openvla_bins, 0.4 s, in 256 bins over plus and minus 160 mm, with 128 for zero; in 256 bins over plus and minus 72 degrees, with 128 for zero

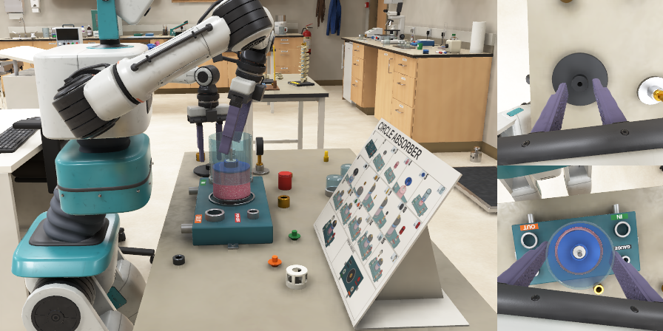R -44 -57 1278, -26 91 33, 22 -28 93, 106. L -122 -27 1660, 1 96 29, 96 -10 28, 45. Base. Camera 506, -1 -96 -29

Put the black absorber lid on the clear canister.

128 152 135 128 128 128 197 128 128 128 128 128 128 89 128 128 128
